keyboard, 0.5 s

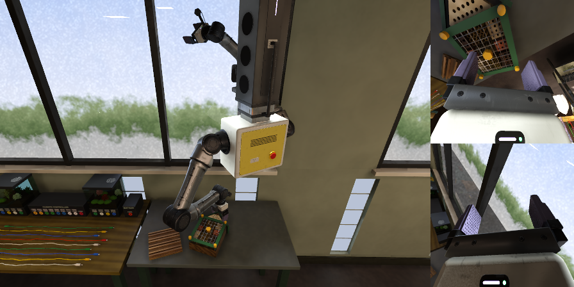R -130 -22 1303, -78 1 62, 50 -59 63, 94. L 24 974 983, 0 100 0, 65 0 -76, 85. Base. Camera 1189, 0 44 90, 100 0 0

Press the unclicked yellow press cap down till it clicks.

L> a3 r3 s5 z9
